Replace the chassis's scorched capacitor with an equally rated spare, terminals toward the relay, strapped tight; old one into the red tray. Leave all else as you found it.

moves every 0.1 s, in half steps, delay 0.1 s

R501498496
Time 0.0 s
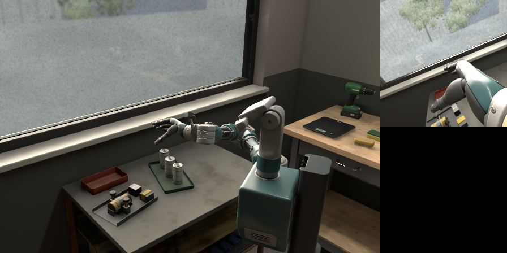C523 R465653592409541498486473595096t515488623i521606624m504606625r487607622l472604602e559670631

R501496496
R501488496e506490502
R501478496e506480502
R501468496e506470502
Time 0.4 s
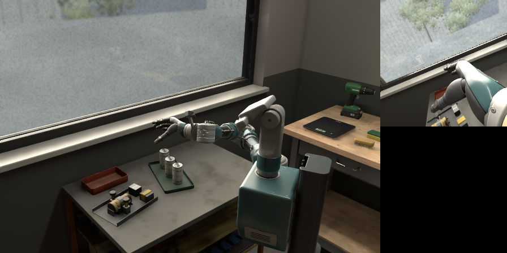C523 R465651592409541498486474595096t515488623i521606624m504606625r487607622l472604602e559669631

R501460496e504464501
R501452496e502462501
R501452496e502460501
R501456498e504458501
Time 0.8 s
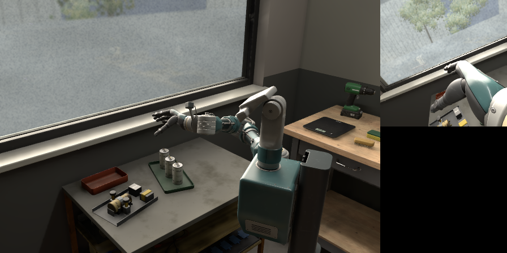C523 R466641592409541498486474595096t515488623i521606624m504606625r487607622l472604602e559661631

R501460498e506464502
R501466496e504468501
R501468496e504470501
R501468496e506470502
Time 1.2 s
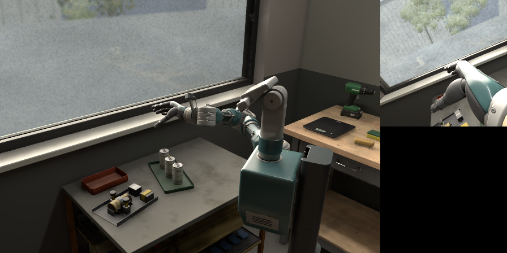C523 R465634592409541498486474595096t515488623i521606624m504606625r487607622l472604602e559652631

R501466496e506470502
R501468496e506470502
R501468496e506470502
R501470496e506470502
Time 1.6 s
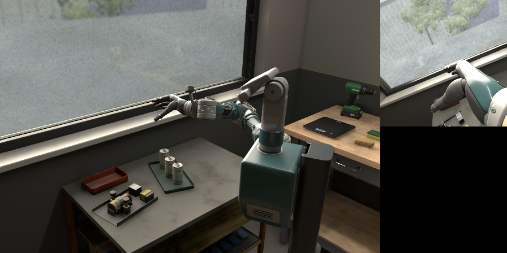C523 R465627592409541498486474595096t515488623i521606624m504606625r487607622l472604602e559646631

R501466496e504470501
R501466496e504470501
R501466496e504470501
R501468496e506470502
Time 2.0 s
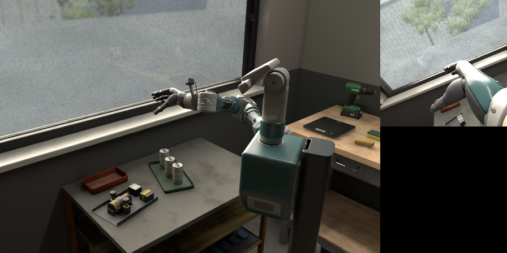C523 R465620592409541498486474595096t515488623i521606624m504606625r487607622l472604602e559639631

R501466496e506470502
R501468496e506470502
R501468496e506470502
R501468496e506470502
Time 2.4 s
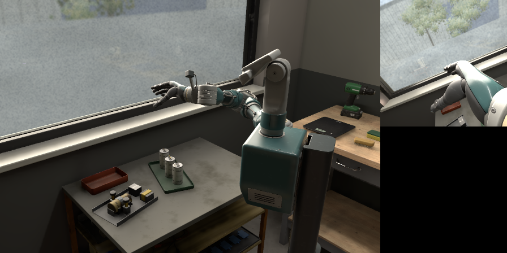C523 R465613592409541498486474595096t515488623i521606624m504606625r487607622l472604602e559632631

R501468496e506470502
R501468496e506470502
R501468496e506470502
R501466496e506470502
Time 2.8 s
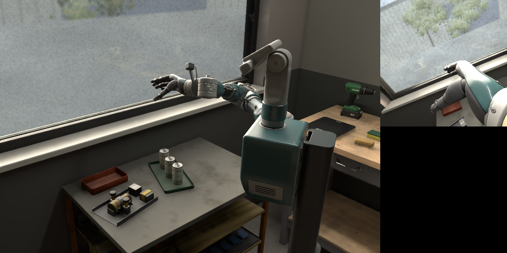C523 R465606592409541498486474595096t515488623i521606624m504606625r487607622l472604602e559625631

R501468496e506470502
R501468496e506470502
R501472496e508472502
R501480496e510476503
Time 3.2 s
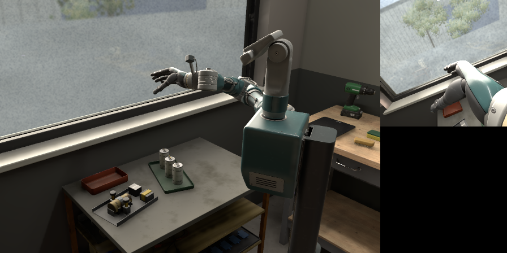C523 R465599592409541498486474595096t515488623i521606624m504606625r487607622l472604602e559618631

R501490496e508486502
Re506498502
Re506502500
Re504500499
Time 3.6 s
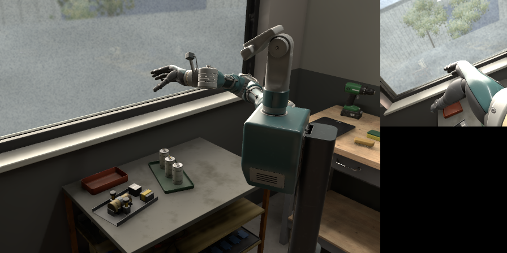C523 R465598592409541498486474595096t515488623i521606624m504606625r487607622l472604602e559614631

hold
R502498494
B505506508
B515516524
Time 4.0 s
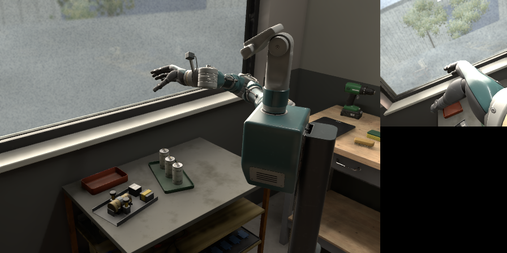C523 R465597592409541498486474595096t515488623i521606624m504606625r487607622l472604602e559614631

B526528542
B533538554
B536542559
B535541557
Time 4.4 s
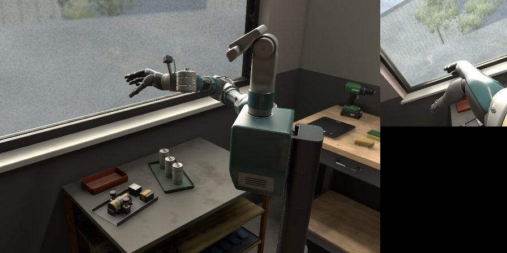C523 R439598570410541486473474593096t515488623i521606624m504606625r487607622l472604602e531614622

B529534549
B520524534
B509511517
hold
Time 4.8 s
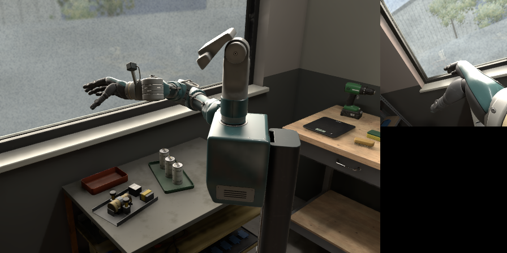C523 R415598543413541474461473588096t515488623i521606624m504606625r487607622l472604602e498614606

hold
hold
hold
hold
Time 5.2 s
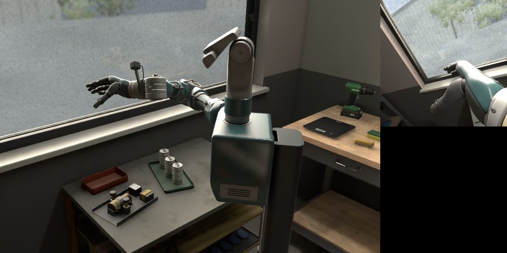C523 R417597545412540474462474589096t515488623i521606624m504606625r487607622l472604602e498614606

hold
hold
hold
hold
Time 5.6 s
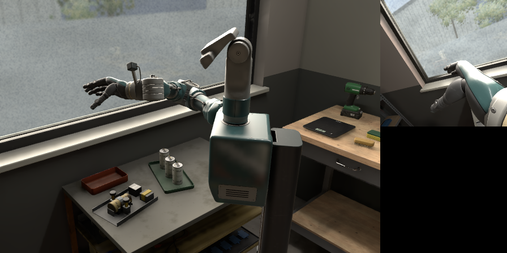C523 R416597544413541474461474588096t515488623i521606624m504606625r487607622l472604602e496614605

hold
R499500496
R497502495503500499500
R497506497505500497500e497516497
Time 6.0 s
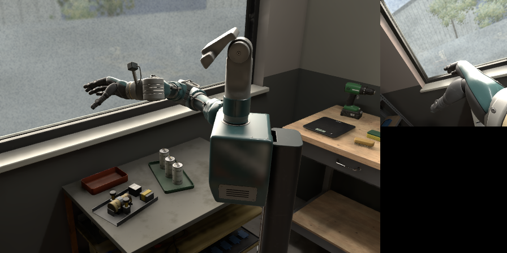C523 R416598544413541474461473588096t515488623i521606624m504606625r487607622l472604602e496614605

R493510496506500495500e492528498
R488518498509500492500e490530493
R485522500511500491500e490538493
R483530501512500489500e488550490
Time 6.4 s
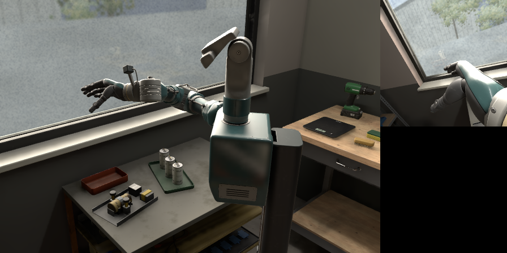C523 R413601544415546476460470587096t515488623i521606624m504606625r487607622l472604602e494619604

R481538507512500487500e488560484
R480546510513502485500e491570482
R480554517514502481500e491576474
R482566524514504477500e496582472
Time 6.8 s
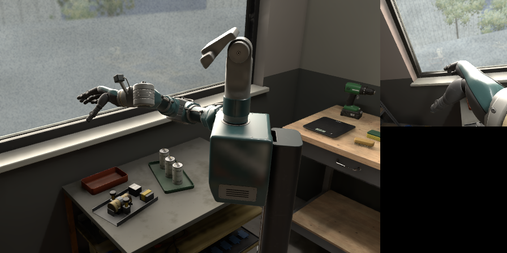C523 R409610547420557481457467584096t515488623i521606624m504606625r487607622l472604602e491631600

R486578531512506474500e506588468
R492588537511506472500e515590465
R501598544510506468500e522592463
R508608547511508466500e529590461
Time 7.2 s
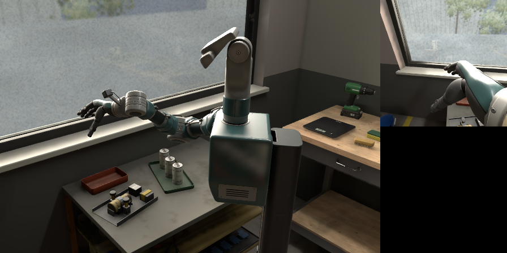C523 R406629555433574489453469583096t515488623i521606624m504606625r487607622l472604602e491649593

R518616550509508463500e537586457
R528620551508508461500e545582457
R539622550506506460500e549574457
R548620549504506459500e551566457
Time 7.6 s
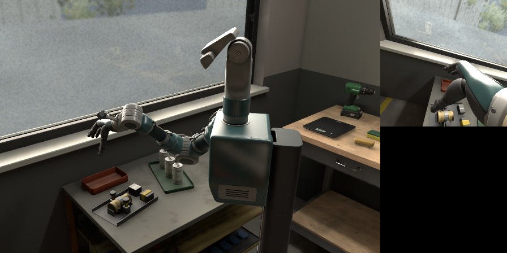C523 R411656567456590497449478583096t515488623i521606624m504606625r487607622l472604602e499668584

R555614545504506461500e551556459
R558604537503506463500e549548465
R557590531502504467500e544538468
R553576525501502471500e540530473
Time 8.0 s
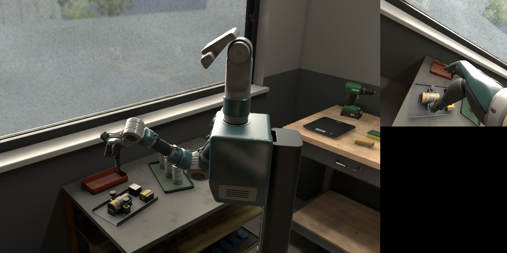C523 R424680577483599500448491585096t515488623i521606624m504606625r487607622l472604602e510681575

R547560519499502477500e532522479
R536542513499502483500e523514486
R522524505501502490500e513508492
R508508500
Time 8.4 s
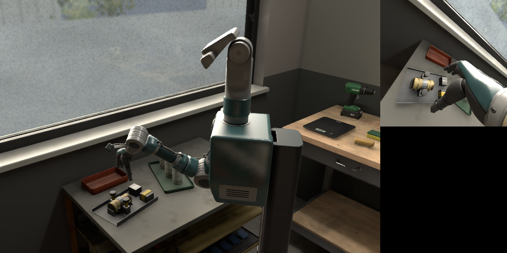C523 R433692582499600500448500586096t515488623i521606624m504606625r487607622l472604602e518686570

R503502497
hold
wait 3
R501496496
hold
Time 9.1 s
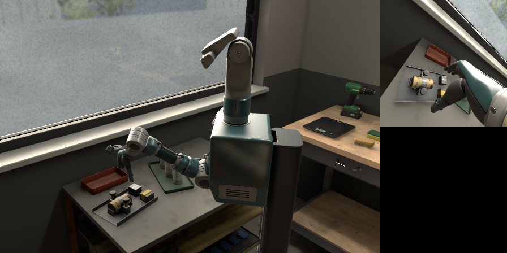C523 R434693582500600500449500586096t515488623i521606624m504606625r487607622l472604602e518687570

hold
R503498497
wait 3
Ri501500500r500495501
Rm501500500r500472499l501485506
